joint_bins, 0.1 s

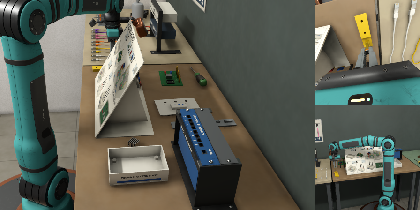R joints -102 -4 106 0 78 58, -51 539 79, 0 0 -100, -70 72 0, 10. Base. Camera 847 -574 660, -43 74 -51, 85 53 5

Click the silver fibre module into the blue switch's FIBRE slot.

129 128 119 128 137 129 0 128 128 128
